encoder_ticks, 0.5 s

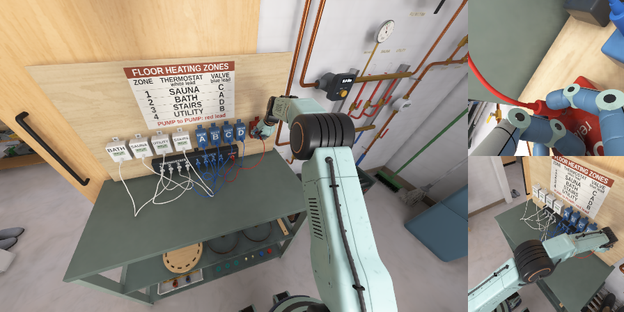R joints 15 42 60 13 48 -24, 702 -160 178, 41 2 -91, 91 4 41, 20, tips 0 28 100, 14 1 133, -13 0 133. Torso joints 277. Base. Camera 52 186 685, 72 -21 -66, -29 -96 0
2223,2523,2735,2191,2592,1777,20,0,28,100,14,1,133,-13,0,133,277,0,0,2048

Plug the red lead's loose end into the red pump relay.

2223,2529,2726,2190,2595,1780,33,0,28,99,21,11,142,-17,11,141,277,0,0,2048
